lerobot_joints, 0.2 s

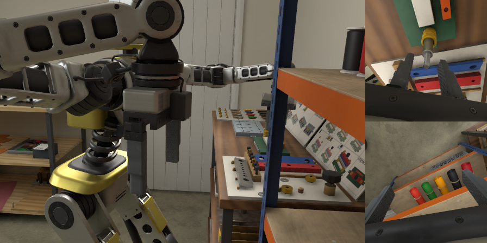R joints 27 103 -6 121 -69 102 -151, 291 -391 221, 0 0 -100, 0 100 0, 110. L joints 69 69 -60 98 -87 100 106, 419 357 107, -5 -15 -99, 98 -21 -2, 39. Torso joints 342. Base. Camera 464 -788 399, -31 92 -24, 94 33 2
{"right_j1.pos": 27.4, "right_j2.pos": 103.0, "right_j3.pos": -6.4, "right_j4.pos": 121.0, "right_j5.pos": -68.6, "right_j6.pos": 101.9, "right_j7.pos": -150.6, "right_grip.pos": 100, "left_j1.pos": 69.1, "left_j2.pos": 69.2, "left_j3.pos": -60.4, "left_j4.pos": 97.7, "left_j5.pos": -86.9, "left_j6.pos": 99.6, "left_j7.pos": 105.9, "left_grip.pos": 36, "t1.pos": 342.3, "forward.pos": 0.0, "left.pos": 0.0, "turn_left.pos": 0.0}

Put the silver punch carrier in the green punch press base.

{"right_j1.pos": 27.4, "right_j2.pos": 102.9, "right_j3.pos": -6.5, "right_j4.pos": 121.0, "right_j5.pos": -68.7, "right_j6.pos": 101.9, "right_j7.pos": -150.6, "right_grip.pos": 100, "left_j1.pos": 71.4, "left_j2.pos": 65.4, "left_j3.pos": -63.3, "left_j4.pos": 102.8, "left_j5.pos": -85.5, "left_j6.pos": 99.5, "left_j7.pos": 119.8, "left_grip.pos": 38, "t1.pos": 342.3, "forward.pos": -0.1, "left.pos": 0.0, "turn_left.pos": 0.0}
